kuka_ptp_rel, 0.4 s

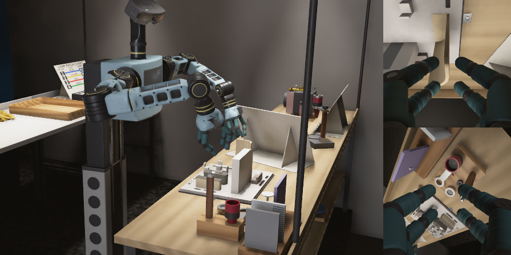R joints 67 80 -55 101 -79 84 -14, 481 -358 297, 23 31 -92, -77 -52 -36, 26, tips 18 -21 131, 19 21 131, -19 21 131, -19 -21 131. L joints 75 94 -94 131 -114 56 126, 409 334 152, 37 -7 -93, 14 99 -2, 19, tips 19 17 131, 19 -18 131, -19 -17 131, -19 17 131. Torso joints 793. Base. Camera 838 -1802 743, -29 92 -25, 95 30 2

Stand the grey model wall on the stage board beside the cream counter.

R: PTP_REL {A1 -2.51, A2 -8.20, A3 -3.67, A4 -9.98, A5 -15.30, A6 -8.73, A7 -24.01}
R: GRIP(26.6)
L: PTP_REL {A1 0.85, A2 -1.17, A3 1.96, A4 -0.68, A5 1.99, A6 2.16, A7 -0.33}
L: GRIP(19.1)
